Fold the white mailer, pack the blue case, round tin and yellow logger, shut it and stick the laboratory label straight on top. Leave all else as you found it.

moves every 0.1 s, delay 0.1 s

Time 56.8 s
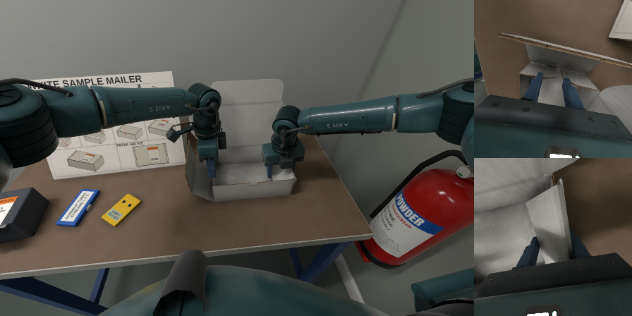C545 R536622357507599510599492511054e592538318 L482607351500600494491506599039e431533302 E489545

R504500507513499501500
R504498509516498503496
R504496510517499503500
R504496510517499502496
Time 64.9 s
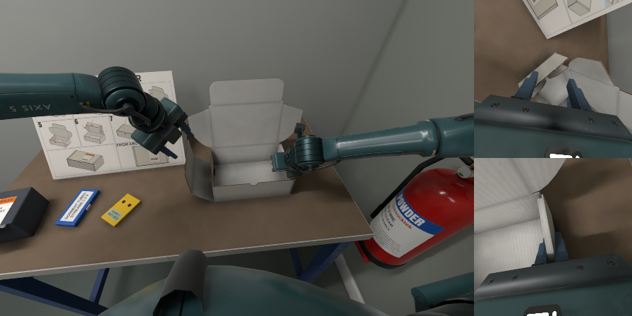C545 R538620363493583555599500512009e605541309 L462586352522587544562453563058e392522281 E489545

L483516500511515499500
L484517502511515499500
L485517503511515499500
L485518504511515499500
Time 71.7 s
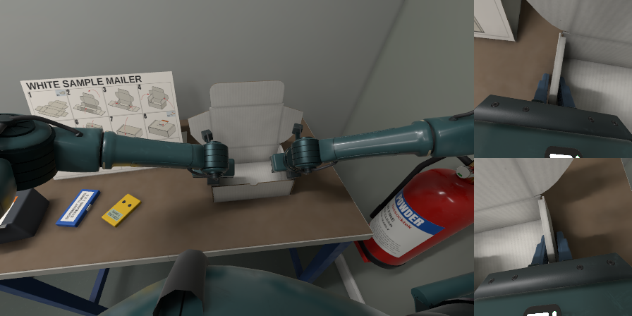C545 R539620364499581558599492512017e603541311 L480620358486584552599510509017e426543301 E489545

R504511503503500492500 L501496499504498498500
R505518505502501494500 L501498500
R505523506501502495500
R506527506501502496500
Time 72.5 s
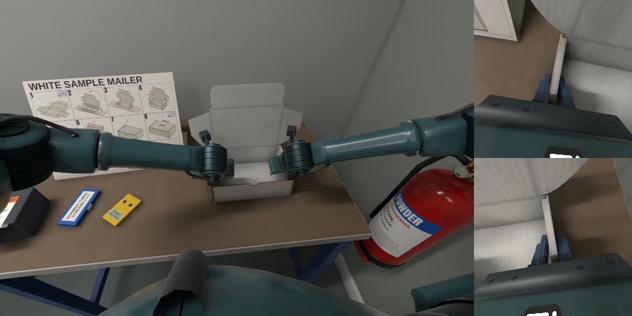C545 R539621366504581559598485514017e600542314 L480619359487582555599508511017e425543302 E489545

hold
hold
hold
hold
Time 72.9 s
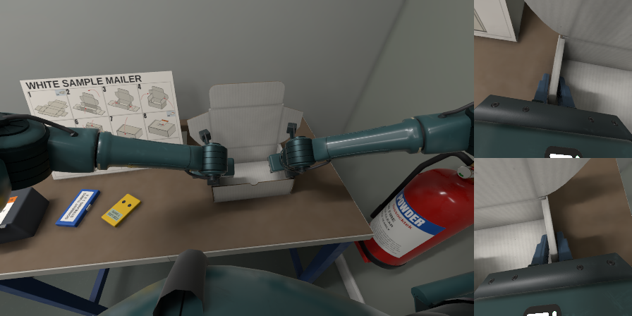C545 R539621365503582558598486515017e600541312 L480619358487583555599508511017e425542301 E489545

hold
R502503500
R502502500
hold
L500501500
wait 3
R501501499500502507496 L501500500501500495496
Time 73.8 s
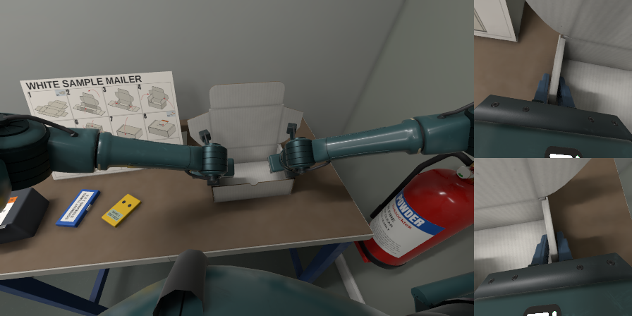C545 R539621365503581558598486514017e600541312 L480619358487583555599508511017e425543301 E489545

R500500498499504514491 L502499500503500492483
R500500498500503511484 L502499500502500493500
hold
R502501501501501500500 L501500499500500499500
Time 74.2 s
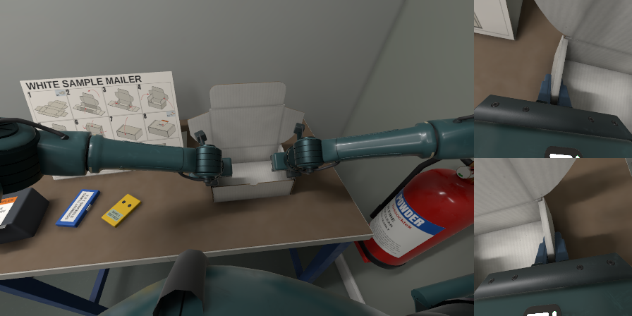C545 R538620364494582557599500512009e605542309 L481619358493582557599500512009e422543300 E489545

R500501501 L499500499
R492501498 L491500496
R480501494 L480500492
R466501488 L466500487
R458501485 L457500484
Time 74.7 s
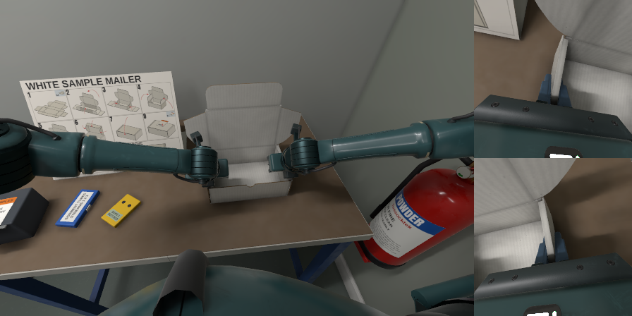C545 R533620362494582557599500512009e600543312 L475619356493582557599500512009e415542297 E489545

R456501484 L456500484
R461501486 L461500486
R473501491e476504511 L473500490
R485501495e484499507 L485500494
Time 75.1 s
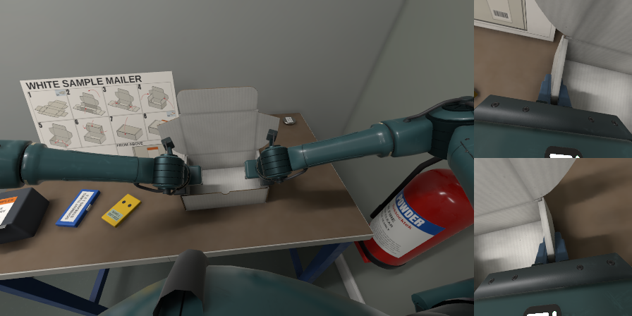C545 R516620356494582557599499511009e587546319 L458619350493582557599500512009e401540290 E489545

R495501498e493499503 L494500497
hold
R500501500
hold
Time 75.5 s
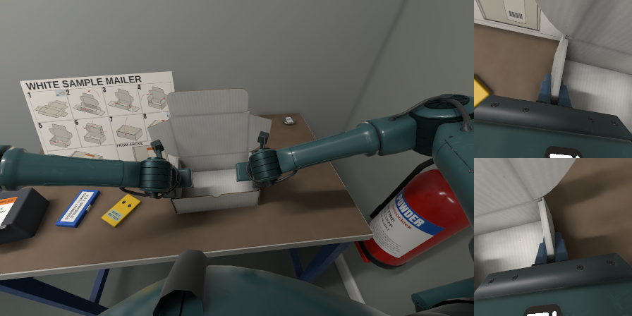C545 R513620355494582557599500511009e586546320 L456619349493582557599501512009e399540289 E489545

R500501501500501500513 L500500500500500499513
hold
R500501500
hold
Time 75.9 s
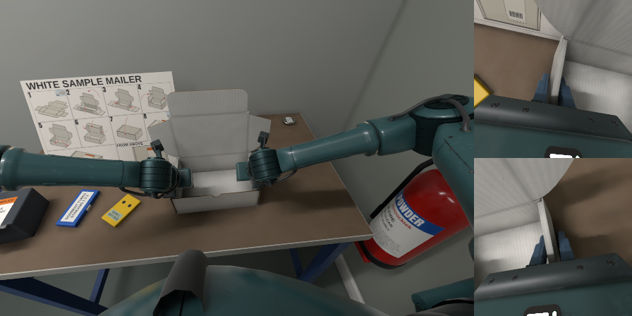C545 R513620355494582557599500511022e585546320 L456619349493582557599500512022e399540289 E489545

R500499499501500500506 L500499500500501500506
R500491498 L500490501
R501479497500500500540 L499479502500500500540
R503463498500500500540 L498465501499500500540
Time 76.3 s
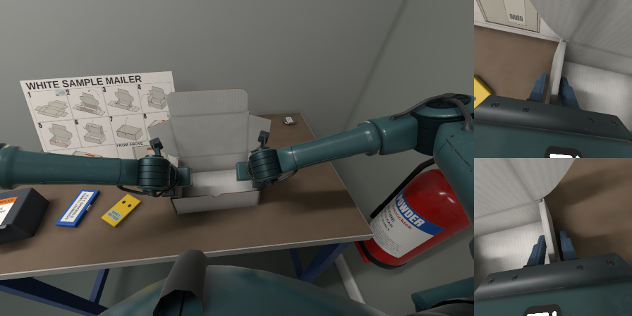C545 R513617355494582558599500511037e586544319 L456615349494582557599500512037e398537288 E489545

R507454501500500500540 L495458496497500500540
R520456508500500500536 L487459486494501500535
R532463514 L479466476491502500500
R540469517 L474472471490502500500
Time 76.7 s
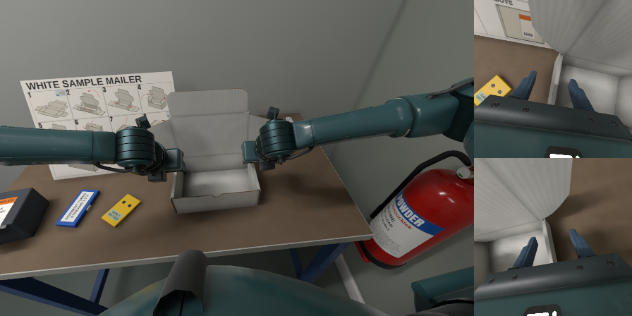C545 R521599358494582558599500511073e596535315 L451599344495586550599500510073e392526282 E489545

R542470517 L472474469490501500500
R542471518500500499500 L471475468490501500500
R541472520 L470475468490501500500e476486464
R536475526 L470475468490501499500e479488463
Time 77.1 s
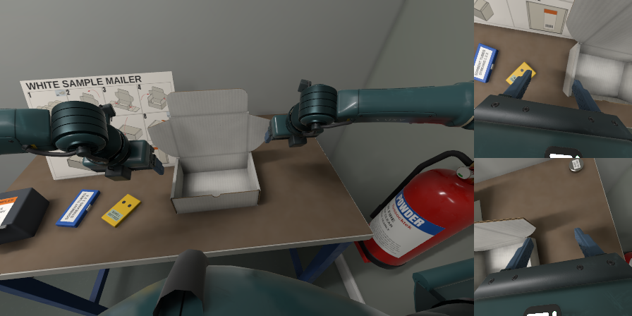C545 R538587365494582558599499511082e609530304 L439588330496592538600501508081e381520268 E489545

R529479535 L472477470491501499500
R516488544 L482486481494501500500
R504496550
R499501554e475498522 L499501500
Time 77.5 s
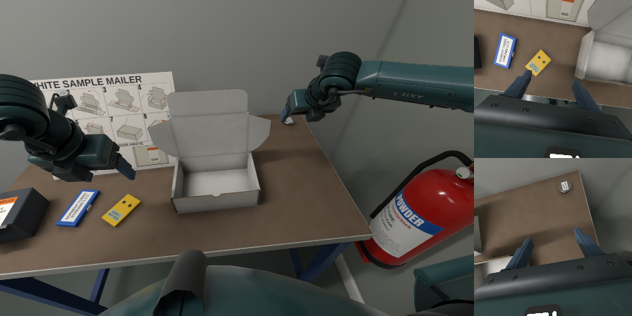C545 R546581380494582558599499511082e611529303 L432581322498595531600500506081e376518258 E489545

R499503551e474499521
R499502532e482500514
Re493500505
L500500500
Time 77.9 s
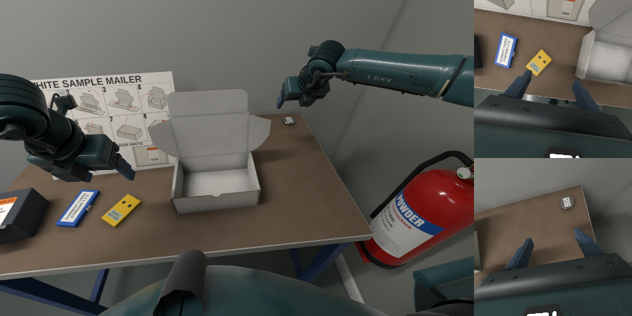C545 R546582396494582558599499511082e601529311 L432582322497595530600501507081e376518258 E489545

R500500499
B501500499
B509504494
B522510486
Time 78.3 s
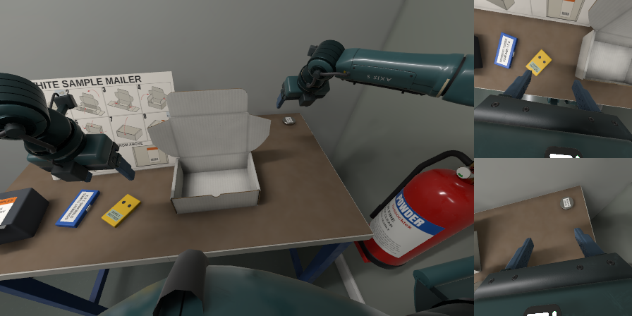C545 R545581396494581558599499511082e601528312 L432581322497595530600501507081e376518259 E489545

B536516479
B543518475
B541517476
B529512482
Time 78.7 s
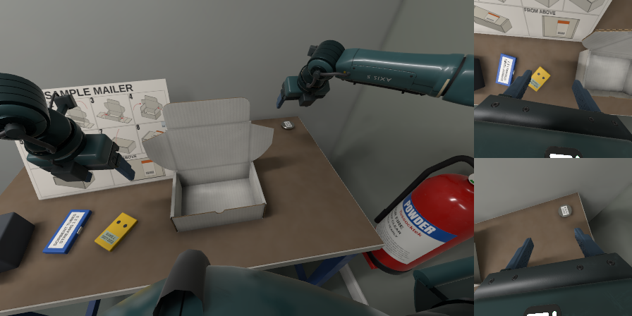C545 R546582396495581558599499511082e601528311 L432582322497595530600501507081e376518258 E489545

B513506492
hold
hold
R500500500
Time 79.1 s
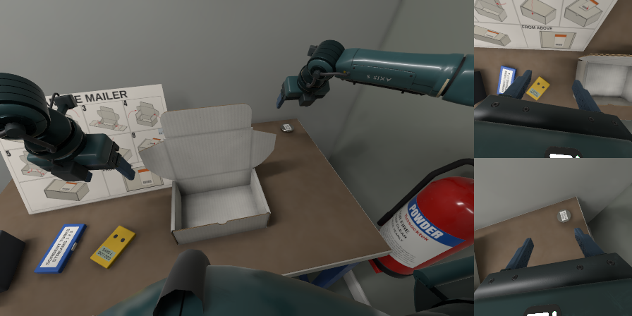C545 R546582396494581558599499511082e601528312 L432581322497595530600501507081e376518259 E489545

hold
hold
hold
hold
R500504500e500504500 L500504500e500504500
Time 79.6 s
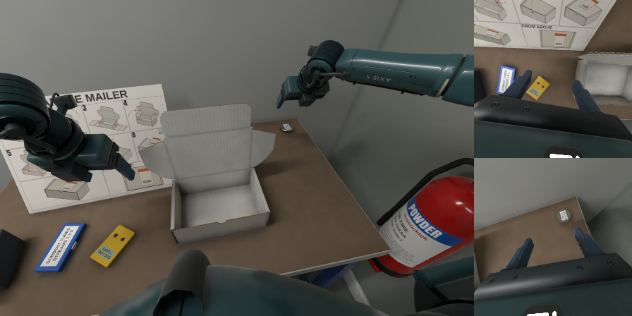C545 R546582396494581558599499511082e601528311 L432581322497595530600501507081e376518258 E489545

R500512500e500512500 L500512500e500512500
R500520500e500520500 L500520500e500520500
R500526500e500524500 L500526500e500524500
R500529500e500526500 L500529500e500526501
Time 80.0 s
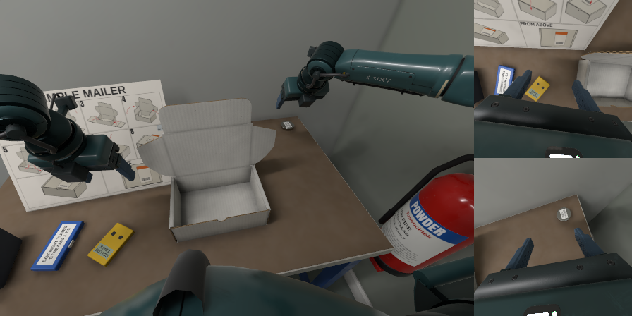C545 R546582396494581558599499511082e601529311 L432582322497595530600501507081e376518258 E489545

R500528500e500525500 L500527500e500525501
R500523500e500523500 L500523500e500523500
R500521500e500522500 L500521500e500522500
R500520500e500521500 L500520500e500521500
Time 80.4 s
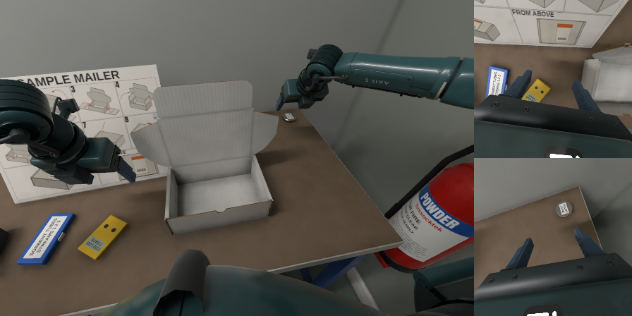C545 R546583396495581558599499511082e601530311 L432583322497595530600501507081e376520259 E489545

R500520500e500520500 L500520500e500520500
R500518500e500519500 L500518500e500519500
R500512500e500516500 L500512500e500516499
hold
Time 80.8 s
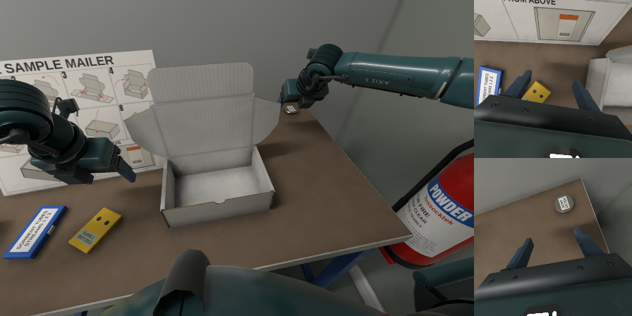C545 R546583396494581558599499511082e601530311 L432583322497595530600501507081e376520258 E489545

hold
hold
hold
hold
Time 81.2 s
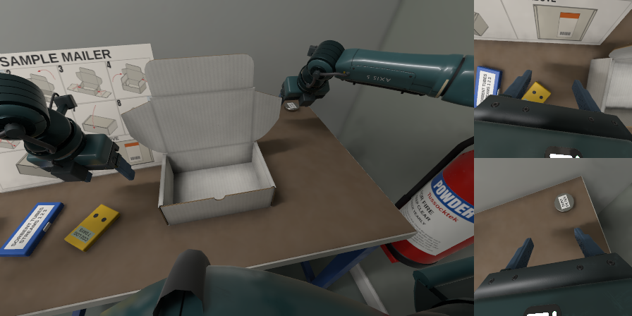C545 R546582396494581558599499511082e601529311 L432581322497595530600501507081e376518258 E489545

L481501488496501500500
L463500475491501500500
L453500469489501499500
L453500469489502499500
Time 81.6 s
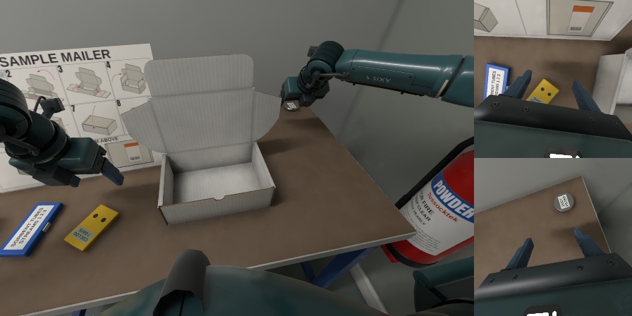C545 R546582396494581558599499511082e601529311 L424582317498597524600501506081e373520251 E489545

L453500469489502500500
L453499469489502500500
L453499469489502500500
L456499471490501500500
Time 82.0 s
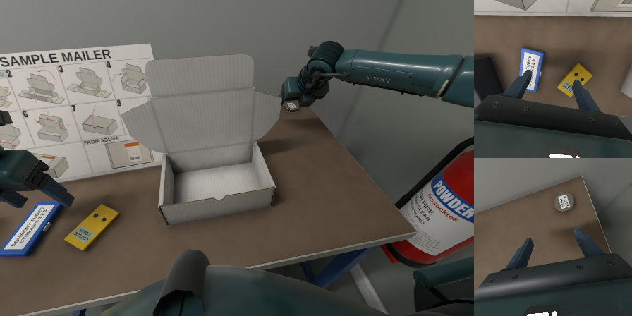C545 R546582396494581558599499511082e601529311 L403581303500600507600500502081e367528231 E489545

L472500482494501500500
L489500493
L498500500499500501500
hold
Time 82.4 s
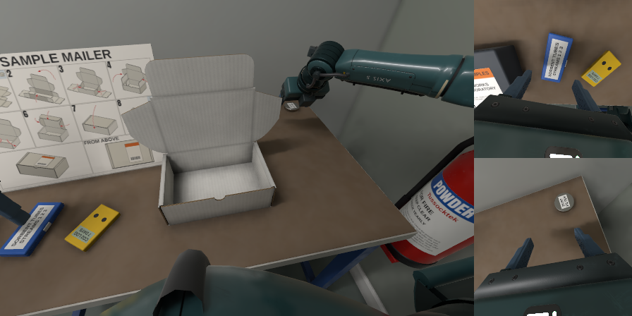C545 R546582396494581558599499511082e601529311 L393581296501600500600499501081e367531226 E489545

hold
L501514506
L502528511
L502536512e501499514
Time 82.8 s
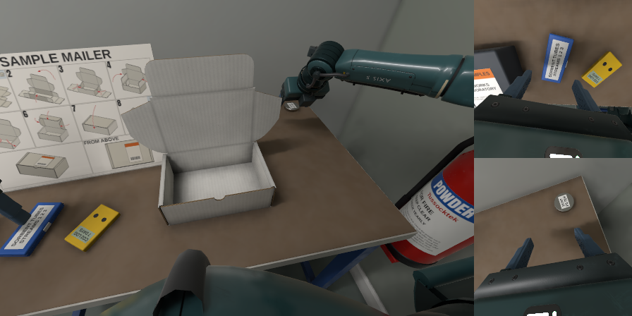C545 R546582396494581558599499511082e601529311 L393585298500600500600500501081e367531229 E489545

L501535510e501500513
L500527505e501499508
L500518501e500502503
L500508500
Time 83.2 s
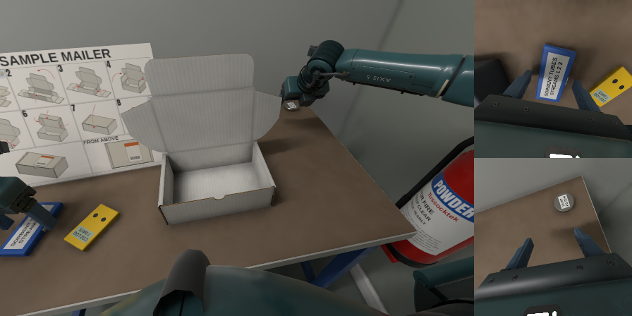C545 R546582396494581558599499511082e601529311 L394597301500600499600500501081e367530232 E489545

L500504500
hold
hold
L500500500500500500460
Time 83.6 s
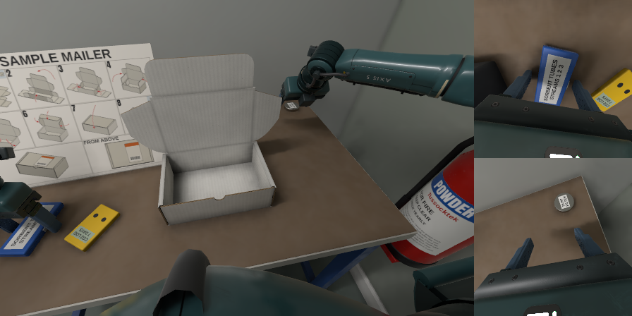C545 R546582396494581558599499511082e601529311 L393599301500600500600500501081e367531232 E489545

hold
hold
hold
hold
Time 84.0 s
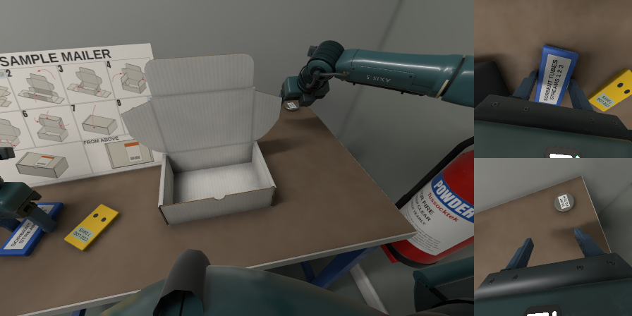C545 R546582396494581558599499511082e601529311 L393599301500600500600500501055e367531232 E489545

hold
L500499500
L500494500
L500487500
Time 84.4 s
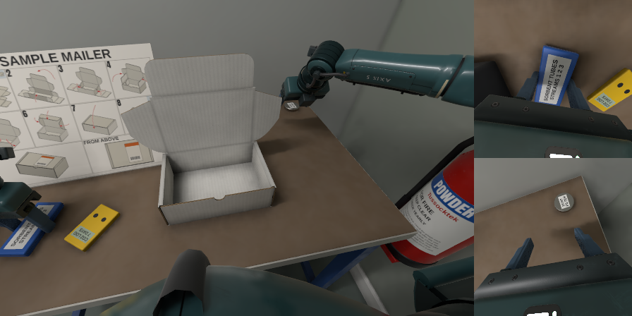C545 R546582396494581558599499511082e601529311 L393599301500600500600500501054e367531232 E489545

L500476500
L500468500
L500476500
hold
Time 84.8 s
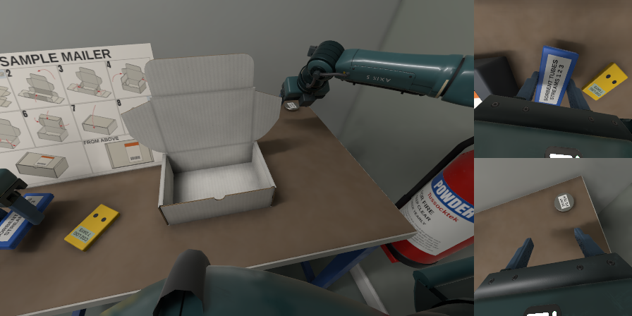C545 R546582396494581558599499511082e601529311 L394588301500600500600500501054e367529231 E489545

hold
L500500500
L504499501
L521496506500499500500
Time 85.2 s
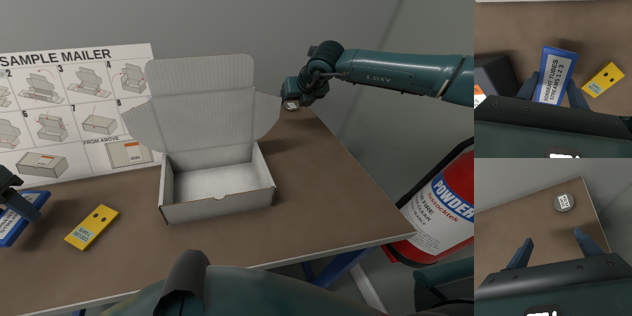C545 R546582396494581558599499511082e601529311 L394588301500600500600500501054e367529231 E489545

L540493512500497500500e505485528
L551491515500497500500e509481538
L552490515500497500500e512481540
L552491514500497499500e515483541
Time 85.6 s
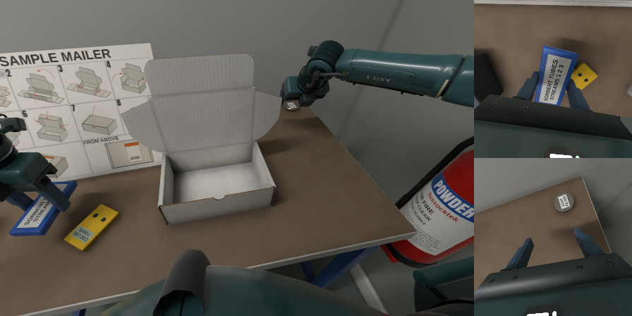C545 R546582396495581558599499511082e601529311 L412584307499600500600501505054e370522245 E489545

L551491515500497499500e518483541
L552491515500497499500e522483541
L552491515500496500500
L552490515501496500500
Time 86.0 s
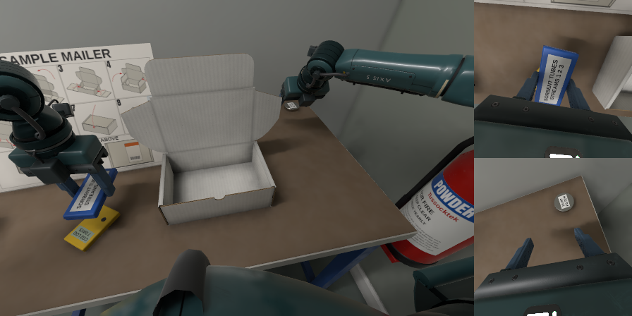C545 R546582396495581558599499511082e601529311 L434580313500600500599500510054e380515263 E489545

L551490515500497499500
L551490515500497499500e534487536
L551491515500497499500e538487534
L551493515501497500500
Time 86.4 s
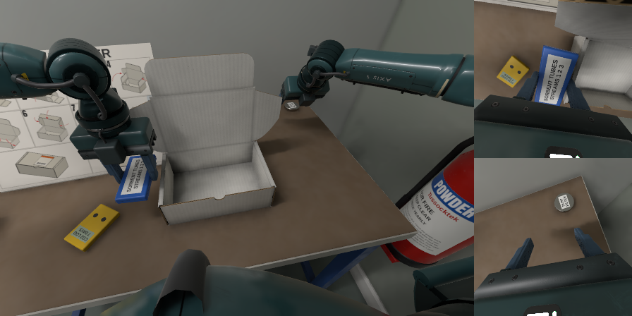C545 R546582396495581558599499511082e601529311 L455577319500600499599500515054e394510279 E489545

L549498515500497500500
L540515512500497499500
L529534508
L514547504e514519515
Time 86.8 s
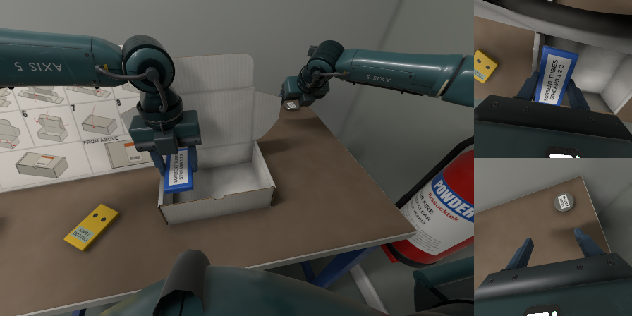C545 R546582396495581558599499511082e601529311 L472582324500600499598500519054e408512290 E489545

L505549501
L500537500
L499522500
L499509500
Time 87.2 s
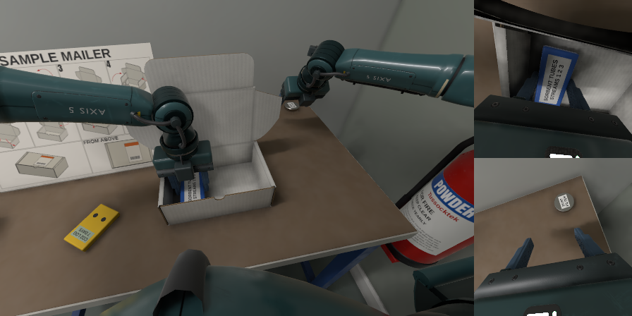C545 R546582396495581558599499511082e601529311 L474597325500600500598500519054e410518293 E489545

L500503500500500500510
L500503500500500500509
hold
hold
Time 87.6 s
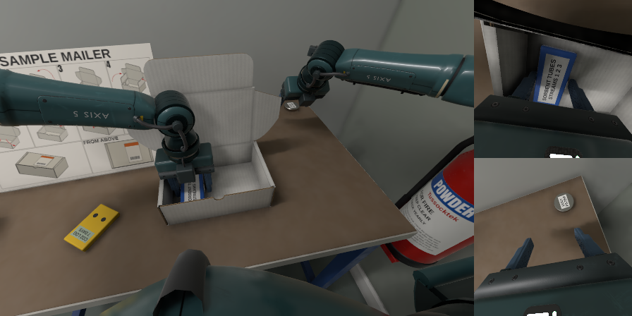C545 R546582396494581558599499511082e601529311 L474598325500600500598500519063e410519294 E489545

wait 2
L497482499
L497462499
L499449500
R502499502 L496451499
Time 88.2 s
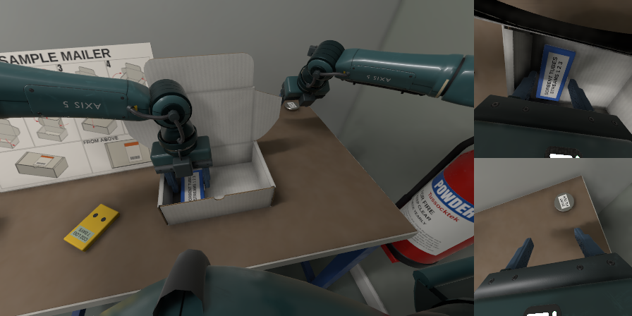C545 R546582396494581558599499511082e601529311 L474588325500600500598500519063e409513291 E489545

R510500514500498500500 L482461497e486480484
R519500526500495501500 L467473494
R524500533500494501500 L457485491
R524500532501494501500 L453493490
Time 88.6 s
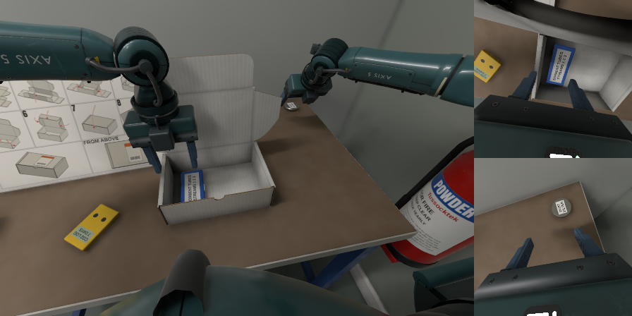C545 R551582403491581557599500515082e600530312 L464573323501600500598499519063e399508282 E489545

R515499520501496500500 L451497489500500501500
R506500507 L450498489e468504468
L450498490e470505466
L454497490e474507468
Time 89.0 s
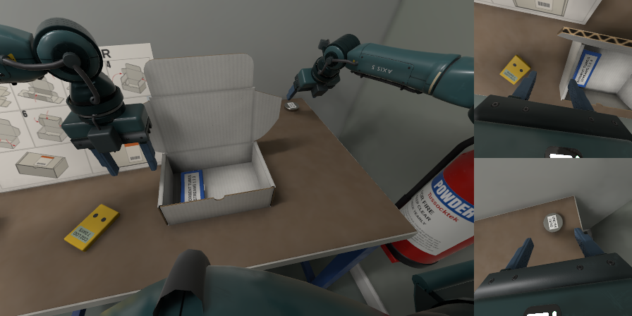C545 R556582410488581557598500520082e599531313 L444572318500600500598500519063e385511269 E489545

L471498494
hold
hold
hold
